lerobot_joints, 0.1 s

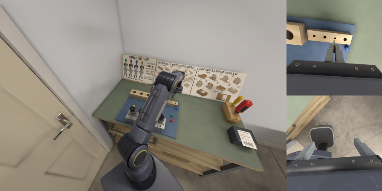R joints 9 4 14 94 -21 85 8, 391 -279 1197, 0 0 -100, 0 -100 0, 110. L joints 5 52 -25 56 1 67 16, 601 398 974, 1 0 -100, 60 -80 0, 5. Torso joints 581. Base. Head 54 45. Camera 22 66 1597, 42 57 -71, 80 -59 0
{"right_j1.pos": 8.5, "right_j2.pos": 3.5, "right_j3.pos": 13.8, "right_j4.pos": 93.9, "right_j5.pos": -20.8, "right_j6.pos": 85.0, "right_j7.pos": 7.6, "right_grip.pos": 100, "left_j1.pos": 5.4, "left_j2.pos": 52.3, "left_j3.pos": -25.1, "left_j4.pos": 55.7, "left_j5.pos": 1.1, "left_j6.pos": 67.1, "left_j7.pos": 16.4, "left_grip.pos": 4, "t1.pos": 580.9, "forward.pos": 0.0, "left.pos": 0.0, "turn_left.pos": 0.0, "pan.pos": 53.5, "tilt.pos": 44.9}

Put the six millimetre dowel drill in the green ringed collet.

{"right_j1.pos": 8.5, "right_j2.pos": 3.5, "right_j3.pos": 13.8, "right_j4.pos": 93.9, "right_j5.pos": -20.8, "right_j6.pos": 85.0, "right_j7.pos": 7.6, "right_grip.pos": 100, "left_j1.pos": 2.9, "left_j2.pos": 45.4, "left_j3.pos": -27.9, "left_j4.pos": 61.3, "left_j5.pos": 1.1, "left_j6.pos": 68.9, "left_j7.pos": 23.2, "left_grip.pos": 0, "t1.pos": 580.9, "forward.pos": 0.0, "left.pos": 0.0, "turn_left.pos": 0.0, "pan.pos": 53.4, "tilt.pos": 44.9}
